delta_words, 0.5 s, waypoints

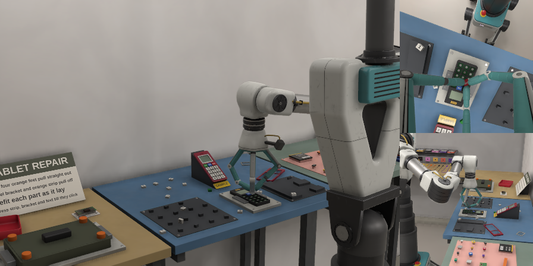R 144 591 1483, 0 100 0, -92 0 -39, 9, tips 0 -11 167, 10 5 167, -10 6 167. Base. Camera 608, 0 26 97, 100 1 0

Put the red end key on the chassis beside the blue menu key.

R right 5 down 11 away 37 cw 47 close 2t500501500i499500499m501499499 B500500500
